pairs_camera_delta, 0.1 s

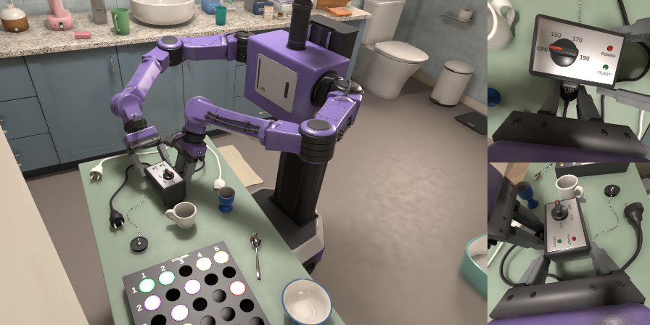R -268 18 1056, 43 90 -2, -78 36 -52, 76. L -186 37 1062, -30 85 44, -63 -52 58, 33. Base. Camera 742, 6 -78 -62

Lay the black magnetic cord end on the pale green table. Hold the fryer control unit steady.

R: position x=+1 y=+1 z=+1 rotation rx=+0.0 ry=-0.1 rz=+0.0 grip=-11 | L: position x=+7 y=-4 z=+6 rotation rx=+0.0 ry=+0.0 rz=+0.1 grip=-10 | base forward=+0 left=+0 turn_left=+0.0
